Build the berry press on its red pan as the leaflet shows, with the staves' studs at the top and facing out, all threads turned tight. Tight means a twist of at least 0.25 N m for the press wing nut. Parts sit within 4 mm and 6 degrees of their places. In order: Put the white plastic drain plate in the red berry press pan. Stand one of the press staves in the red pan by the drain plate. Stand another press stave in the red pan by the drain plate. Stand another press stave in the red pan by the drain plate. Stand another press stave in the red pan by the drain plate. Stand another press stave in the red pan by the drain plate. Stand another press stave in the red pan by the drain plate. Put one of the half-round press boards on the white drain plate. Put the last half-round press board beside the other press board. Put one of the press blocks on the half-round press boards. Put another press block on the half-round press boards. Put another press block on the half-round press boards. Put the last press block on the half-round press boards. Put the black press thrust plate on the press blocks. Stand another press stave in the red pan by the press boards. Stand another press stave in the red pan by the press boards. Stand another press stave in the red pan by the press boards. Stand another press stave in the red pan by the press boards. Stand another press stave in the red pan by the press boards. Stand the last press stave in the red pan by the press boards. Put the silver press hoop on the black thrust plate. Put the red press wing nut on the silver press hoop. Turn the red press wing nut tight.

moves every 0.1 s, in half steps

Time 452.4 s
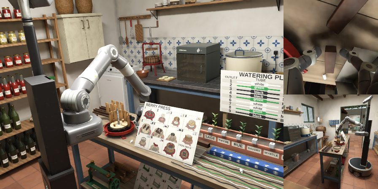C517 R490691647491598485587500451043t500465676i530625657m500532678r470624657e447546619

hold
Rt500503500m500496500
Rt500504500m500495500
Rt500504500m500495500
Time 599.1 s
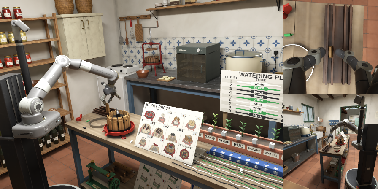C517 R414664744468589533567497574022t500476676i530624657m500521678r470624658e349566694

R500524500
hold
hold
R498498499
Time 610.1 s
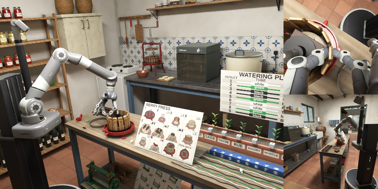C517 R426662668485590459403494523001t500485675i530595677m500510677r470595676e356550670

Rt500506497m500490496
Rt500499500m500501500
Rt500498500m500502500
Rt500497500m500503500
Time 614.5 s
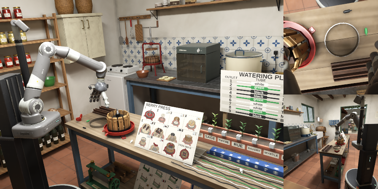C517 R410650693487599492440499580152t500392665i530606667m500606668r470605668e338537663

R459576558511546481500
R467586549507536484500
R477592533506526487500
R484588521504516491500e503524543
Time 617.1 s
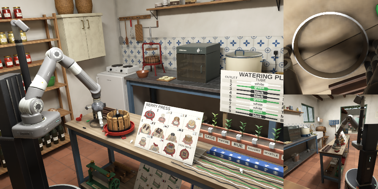C517 R401693706500600500471500596152t500396669i530603671m500604670r470601671e342549680

Rt500508505i500494504m500494504r500496503
Rt500509505i500494504m500494504r500496503
Rt500504502i500494504m500494504r500496503
Ri500494503m500499500r500495503
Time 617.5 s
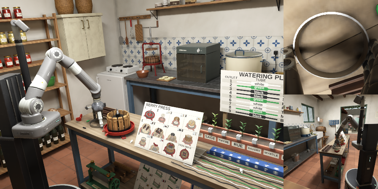C517 R401693706500600500471500596152t500402673i530596676m500599674r470597675e342549680

Rt500501500i500493502r500494503
Ri500495501m500499500r500494502
Rt500501500i500501500r500499500
Rt500512505i500496502m500494503r500495502
Rt500523509i500489504m500488505r500490504
Rt500531511i500483506m500484506r500484506
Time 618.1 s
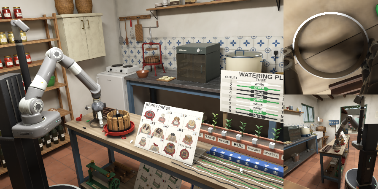C517 R401693706500600500470500596152t500403673i530592677m500597674r470592677e342549680

hold
Ri500484505m500484506r500484505
R500488500e490496498
R498466499t500530510m500485506r500485505e481486489
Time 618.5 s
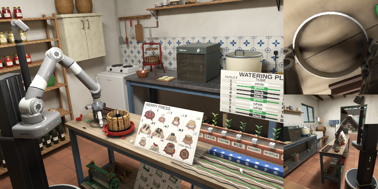C517 R401692706500600500470500596152t500403673i530590678m500596675r470590678e341548680

R501440498e476472476
R505418493e472464464
R514406489e473464457
R522400479e477466453
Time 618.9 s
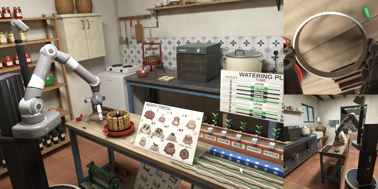C517 R402678705500600500470500596152t500403673i530591677m500596675r470591678e335541672

R532402466e487470450
R545406457499498502500e496476455
R556416448
R564426439
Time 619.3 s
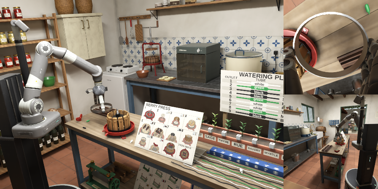C517 R412655696500600501469499595152t500403673i530591677m500596675r470591677e334535662

R569436432
R575444428
R575456428498498499500
R570466430e534510498
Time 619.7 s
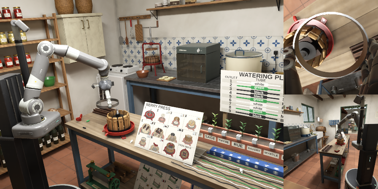C517 R426644682500600501469499595152t500403673i530591677m500596675r470591677e340535657

R566476435e537514501
R562490438500500500500e542518499
R555516445e545520502
R543544458e542524508
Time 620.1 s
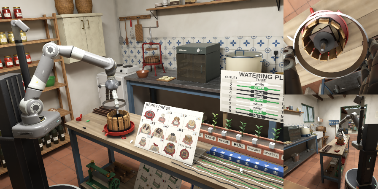C517 R441642666499600500468499595152t500403673i530591677m500596675r470591677e349539657

R527556475e535522511
R511552490
R501534498
hold
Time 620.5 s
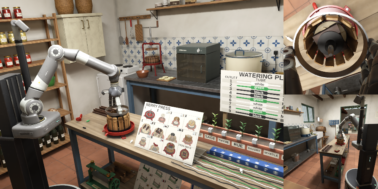C517 R445652663499600500468500595152t500403673i530591677m500596675r470591677e355543659

hold
hold
hold
R501510498499500497500
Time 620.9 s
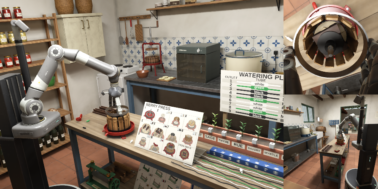C517 R445653663500600500468500595152t500403673i530591677m500596675r470591677e355543659

R499522497500500496500
R498522499
R500516500
R500514500
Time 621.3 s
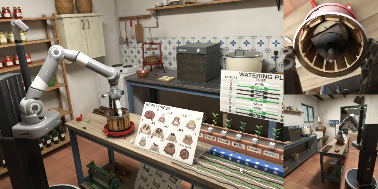C517 R445657663501600500468500595152t500403673i530591677m500596675r470591677e356544659

R500516500
R500518500
R498520499
R498512499i500484506r500486505
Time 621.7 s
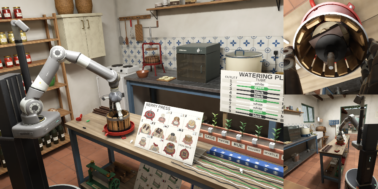C517 R445662663501600500468500595152t500403673i530591677m500596675r470591677e357545660

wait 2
R500502500t500522508i500487504m500489504r500489504
Rt500507503i500496501m500496501r500496501
Rt500499500i500501500m500501500r500501500
Rt500498499i500502499m500502499r500502499
Rt500498498i500503499m500503498r500503499
Rt500497498i500504498m500504497r500504498
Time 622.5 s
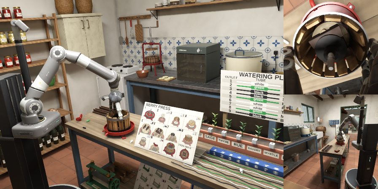C517 R445662663501600500468500595152t500400672i530594676m500599673r470594676e357545660

Rt500493495i500510493m500508494r500511493
Rt500494496i500508494m500505496r500508494
Rt500497498i500506496m500501499r500505496
Ri500502499m500498502
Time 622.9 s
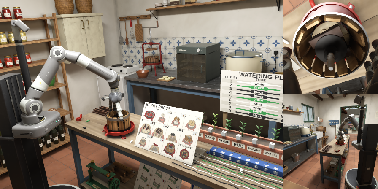C517 R445662663501600500468500595152t500395668i530602671m500605669r470602671e357545660

hold
hold
R500496500
R500478500
R500460500
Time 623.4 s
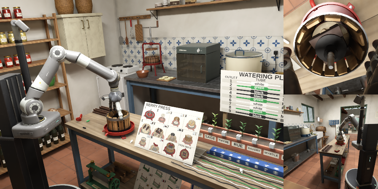C517 R445661663501600500468500595152t500395668i530603671m500603671r470602670e357544660

R500454500e485490495
R500460500e487492499
R500478500
R501492498
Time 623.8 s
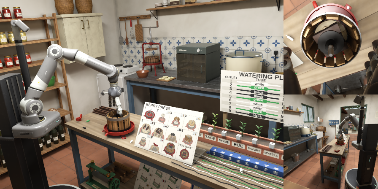C517 R445652663502600500468500595152t500395668i530603671m500603671r470602670e354542659

hold
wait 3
Rt500501501i500501500r500501500
Rt500504502i500507497m500497502r500507497
Rt500508505i500513493m500492505r500511495
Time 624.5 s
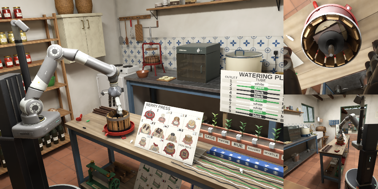C517 R445652663502600500468500595152t500396669i530605670m500602671r470605670e354542659

Rt500511506i500517489m500489506r500514492
Rt500509506i500511493m500491506r500515489
Ri500508494m500495503r500511491
Ri500505496
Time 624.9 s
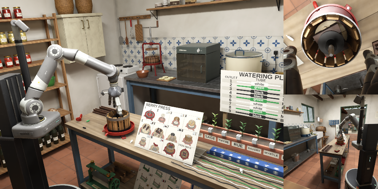C517 R445652663501600500468500595152t500405675i530621660m500592678r470622659e354542659

Rr500503498
hold
R497486501500498500500t500509500m500491500
R494464504t500512500m500488500
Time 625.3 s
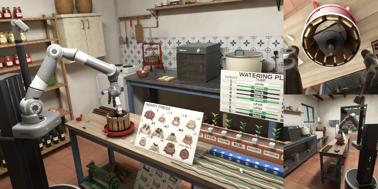C517 R445651663501600500468500595152t500409677i530624657m500588678r470625657e353542658

R480450515500494500500t500510499m500489500
R458452532500486500500t500509499m500489500
R439468543500482500500t500508499m500489500
R432490549499480502500t500508500m500489500
